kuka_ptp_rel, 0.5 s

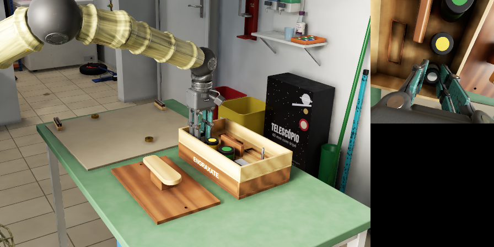R joints 126 39 33 81 -55 -67 -77, 854 -402 94, -1 -1 -100, -99 -13 1, 29. Torso joints 526. Camera 291 -1533 633, 38 85 -37, 91 -41 0

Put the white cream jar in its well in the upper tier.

PTP_REL {A1 -0.11, A2 0.00, A3 -0.10, A4 0.11, A5 -0.05, A6 0.28, A7 0.08}
GRIP(42.1)
